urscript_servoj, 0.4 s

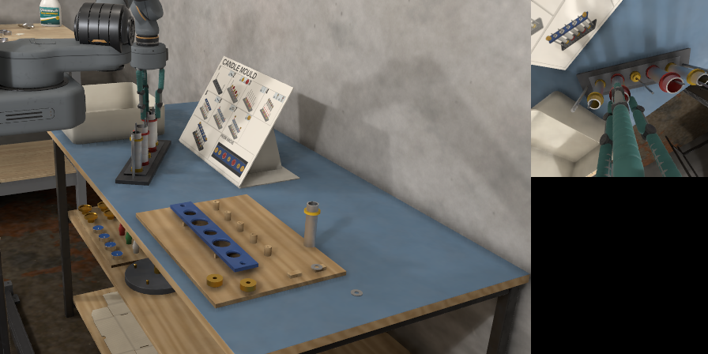R joints 7 -66 59 75 -15 54 47, 457 372 132, 1 0 -100, -3 -100 0, 34. Torso joints 867. Base. Camera -215 -1425 693, 48 80 -37, 87 -50 5
servoj([0.1218, -1.1455, 1.0267, 1.3031, -0.2606, 0.9371, 0.8178])
rq_move(188)
set_torso([0.867])
set_base([0.000, 0.000, 0.0000])

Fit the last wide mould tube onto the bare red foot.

servoj([0.1221, -1.1457, 1.0411, 1.3002, -0.2570, 0.9226, 0.8220])
rq_move(203)
